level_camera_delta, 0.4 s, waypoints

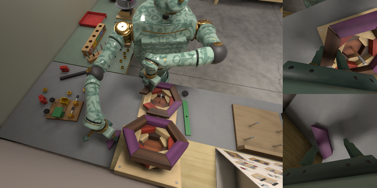R -176 754 176, 13 99 -8, -81 16 56, 80. L 41 673 436, -1 100 -1, 72 0 -69, 36. Base. Camera 790, -1 87 50, 100 1 0

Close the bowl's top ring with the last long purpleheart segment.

R502513499500500500480 L501509499500500500490 B500500500
